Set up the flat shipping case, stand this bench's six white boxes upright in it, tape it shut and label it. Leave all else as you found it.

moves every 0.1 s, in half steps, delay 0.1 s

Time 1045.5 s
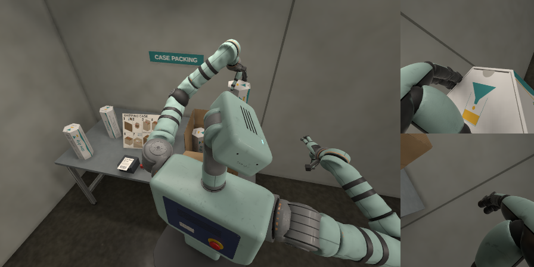C540 R624657400520591538494463593081t513469589i518610590m504611591e635642295 L547600461499600501434500425081t514520599i518408602m503409605e473604438

hold
hold
hold
hold
hold
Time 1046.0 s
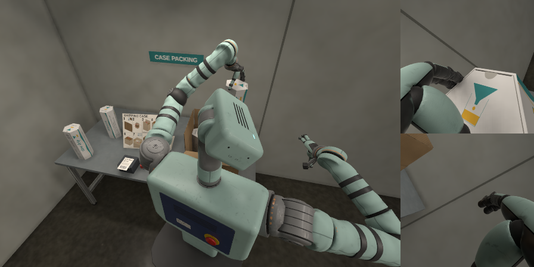C540 R622657402520591537494463593081t513469589i518610590m504611591e634642294 L545600463500600501434500425081t512520599i519408603m504409605e474604438

hold
L493496503
hold
hold
L497494496
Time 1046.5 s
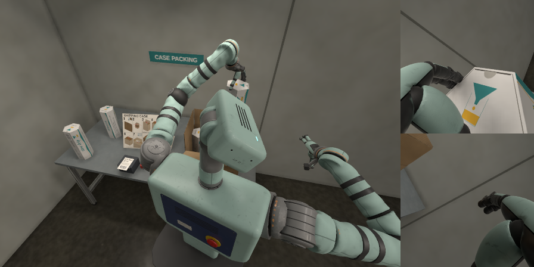C540 R622657402520591537494463593081t513469589i518610590m504611591e634642294 L545600463500600500434500425081t512520599i519408603m504409605e474604438

L499494496500502500500
Lt499482505i498521504
hold
hold
hold
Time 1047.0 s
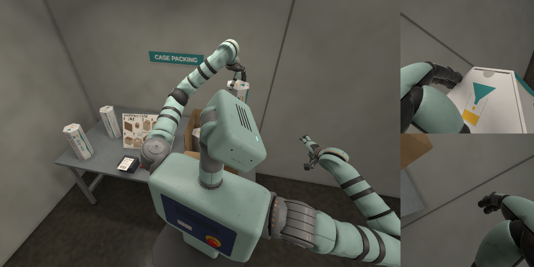C540 R623657401520591537494463593081t513469589i518610590m504611591e634642294 L546600463499600501433500425081t513520599i518408603m504409605e474604438

hold
L493494497
L493492495
L493492495
hold
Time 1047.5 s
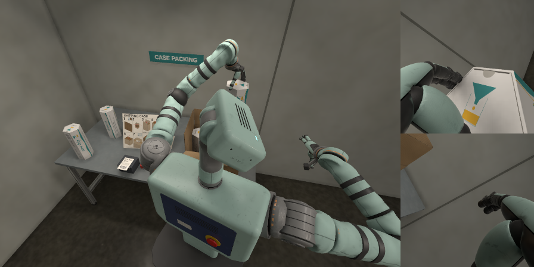C540 R623657401520591537494463593081t513469589i518610590m504611591e634642294 L545600463500600500433500425081t513520599i518408603m504409605e473604438

hold
hold
L494540501501502494500
L494584503500502490500
L493600503501502494500e476592515
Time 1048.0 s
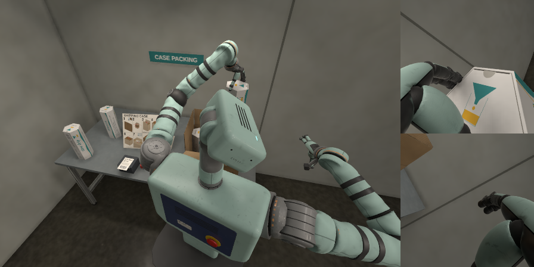C540 R623657401520591537494463593081t513469589i518610590m504611591e634642294 L545607463502600501433502426081t513520599i518408603m504409605e470613440

L492600501
L496600499
L497600496498500500500
L497600496
L497598496e485580486
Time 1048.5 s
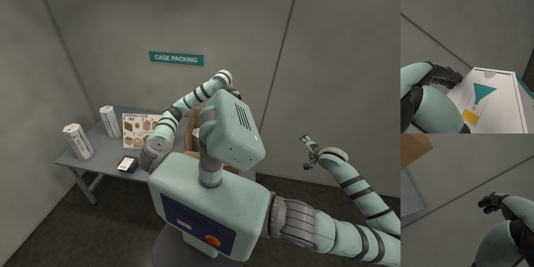C540 R622657402520591537494463593081t513469589i518610590m504611591e634642294 L545637464504600501433504426081t513520599i518408603m503409605e464635440

L501598496
L503598495
L505598493
L507598493
L508598490
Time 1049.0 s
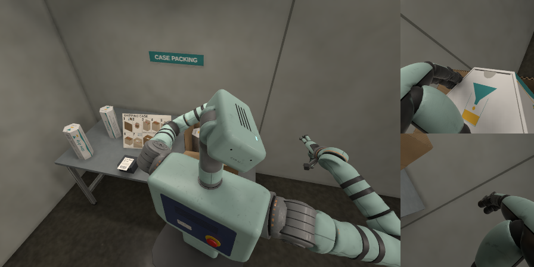C540 R623657402520591537494463593081t513469589i518610590m504611591e634642294 L546666463504600501432503426081t513520599i518408603m503409605e461654434

L508598490
L509598492
L505596493
L501590496
L500584498
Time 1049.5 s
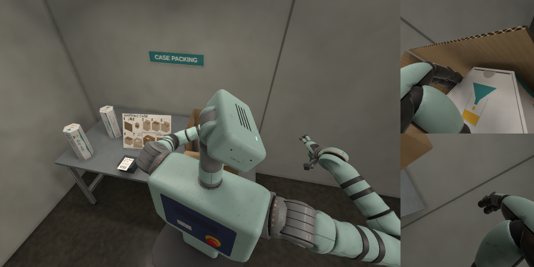C540 R623657401520591537494463593081t513469589i518610590m504611591e634642294 L549694461504600501432503426081t513520599i518408603m503409605e460667427

L498578498
L496572499
L498552498
L498530498
L496510499
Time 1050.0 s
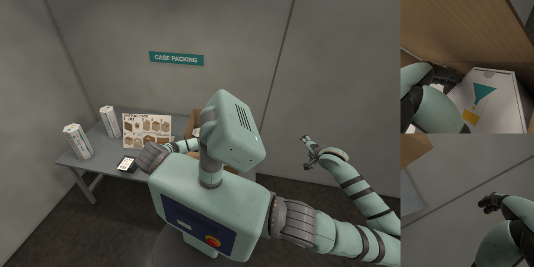C540 R623657401520591537494463593081t513469589i518610590m504611591e634642294 L549714461504600501432503426081t513520599i518408603m503409605e460674422

L496500499
hold
hold
L498502498t501485505i500516504m500512501
Lt498495502i500505502m500504501
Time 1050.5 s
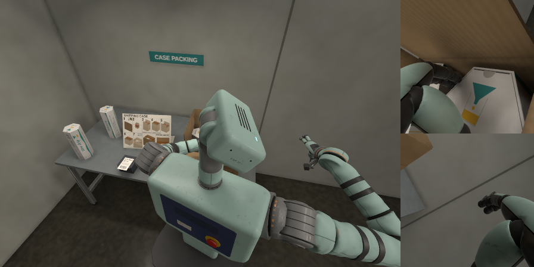C540 R623657401520591537494463593081t513469589i518610590m504611591e634642294 L549715461504600501432503426081t513520599i518408602m503409605e460674422

Lt500501500i500499500m500499500
Lt500501499i500499499m500499499
Lt499502499m500499499
Lt499502498i500500499m500499498
Lt500503497i500496497m500494496
Lt502507493i500489492m500488490
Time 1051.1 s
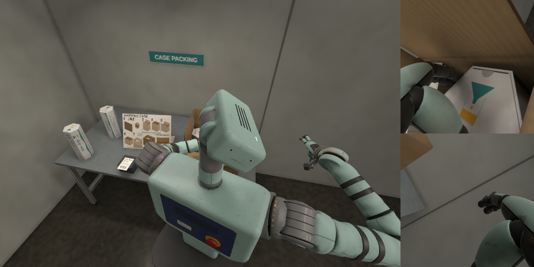C540 R623657401520591537494463593081t513469589i518610590m504611591e634642294 L549715461504600500432503426081t512524596i518404600m503404603e460674422

Lt500509489i500484487m500485487
Lt500506493m500489491
Lt501505494i500494495
Li500499500
Li500501502
Lt502504497
Lt503504497
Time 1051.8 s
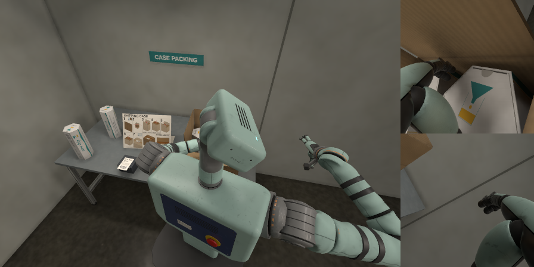C540 R623657401520591537494463593081t513469589i518610590m504611591e634642294 L549716461504600501432503426081t511530589i518389590m503390591e460674422

hold
L498488498t504505496
L496450499
L494408499
R497496496 L492390501t501503498
L491388504t498500500
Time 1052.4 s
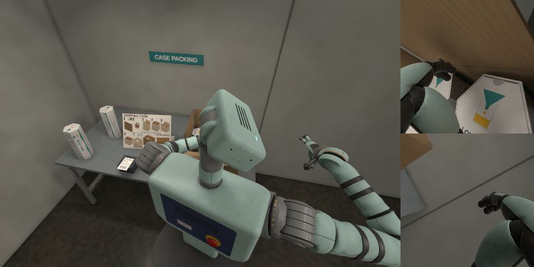C540 R622657401520591537494463593081t513469589i518610590m504611591e634642294 L549703462504600501432504426081t515532588i518390590m503390591e459669425

L489388506
L489390508500500500500t498499500
L489390508
L487392506500498500500
L478408514500494500500
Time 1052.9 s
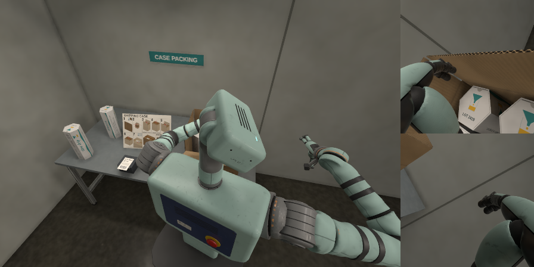C540 R623657401520591537494463593081t513469589i518610590m504611591e634642294 L547676463505600501432504426081t513531589i518390590m503390591e460659432

L470426524500490502500
L458450538498482502500
L447474553498474500500
L434496563498470500500
L428510570498466502500
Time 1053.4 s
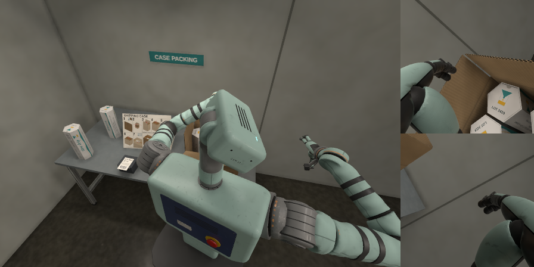C540 R623657401520591537494463593081t513469589i518610590m504611591e634642294 L536659474504600501446503416081t513531589i518390590m503390591e455648437

L426516573501464504500
L426518573501462504500
L426518573500462502500
L426516573500462502500
L426516573500462502500
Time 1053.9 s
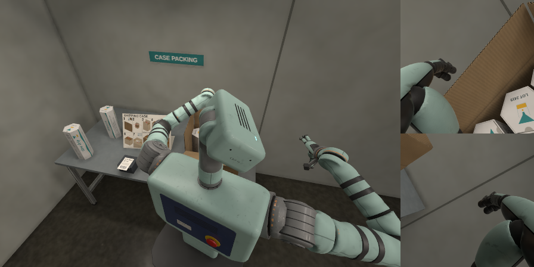C540 R622657401520591537494463593081t513469589i518610590m504611591e634642294 L516664495501600500478500402081t513531589i518390590m503390591e449646437

L431516568500466502500
L457510541502480502500
L484502513502492502500
hold
hold
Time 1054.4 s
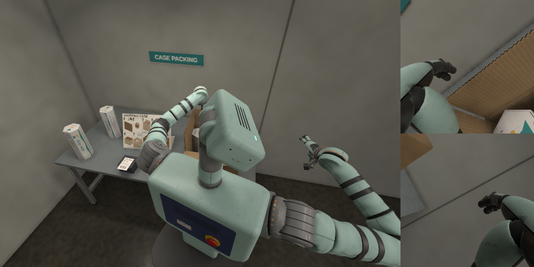C540 R622657402520591537494463593081t513469589i518610590m504611591e634642294 L504668507500600500498500400081t513531589i518390590m503390591e449645437

hold
hold
L500498498
L502498498
hold
